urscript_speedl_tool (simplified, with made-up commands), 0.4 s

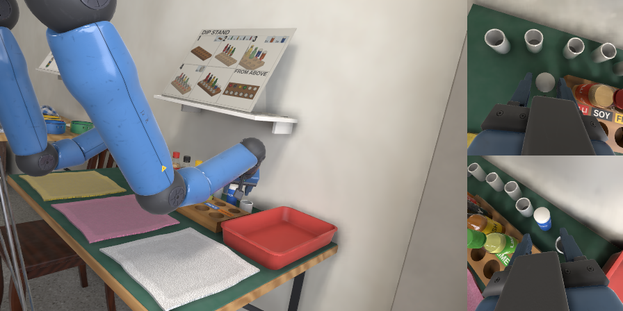R 56 306 1037, -7 71 71, 99 0 10, 59. L -235 320 1217, 37 79 49, 79 1 -61, 52. Base. Camera 384, 3 19 98, 99 -15 0

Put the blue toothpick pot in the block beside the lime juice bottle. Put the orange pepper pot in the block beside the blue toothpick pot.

right: speedl(in_tool([0.021, 0.000, 0.030, 0.00, 0.00, 0.00]), a=5)
right: rq_move(103)
left: speedl(in_tool([-0.001, 0.001, 0.040, 0.00, 0.00, 0.00]), a=5)
left: rq_move(114)
set_base([0.000, 0.000, 0.000])
